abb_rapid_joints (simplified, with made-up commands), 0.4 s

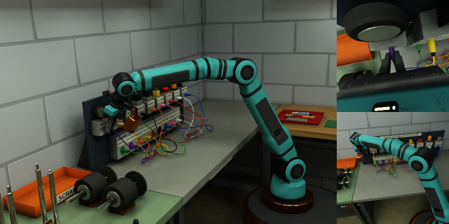R joints -61 23 72 -20 68 -126, 557 749 199, 42 9 -90, 21 -98 0, 14. Camera -696 1760 668, 64 -72 -25, -75 -66 -5
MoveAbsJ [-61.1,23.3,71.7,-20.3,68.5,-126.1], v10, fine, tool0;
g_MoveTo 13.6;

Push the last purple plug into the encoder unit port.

MoveAbsJ [-61.2,23.4,71.5,-20.3,68.9,-125.7], v10, fine, tool0;
g_MoveTo 31.6;
